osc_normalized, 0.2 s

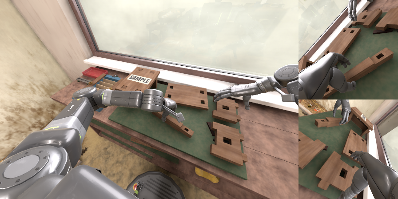R 615 -194 89, 0 0 -100, 0 100 0, 96, tips 15 -27 115, 21 119 116, 4 120 117, -13 121 113, -29 115 94. L 425 93 74, -1 0 -100, -96 27 1, 54, tips 15 -13 124, 24 -82 126, 6 -82 125, -10 -40 66, -21 -39 60. Base. Camera 125 36 525, 60 32 -74, 43 -90 -5

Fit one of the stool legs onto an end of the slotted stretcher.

[-0.002, 0.006, -0.150, -0.002, 0.006, -0.001, -1.00, 0.000, 0.000, 0.000, 0.000, -0.022, 0.014, 0.000, -0.021, 0.013, 0.000, -0.021, 0.013, 0.000, -0.021, 0.014, 0.000, -0.001, -0.149, 0.000, 0.000, 0.000, 0.03, 0.001, -0.015, 0.000, 0.000, 0.021, 0.000, 0.000, 0.021, 0.000, 0.000, 0.000, 0.000, 0.000, 0.000, 0.000, 0.000, 0.000, 0.000]
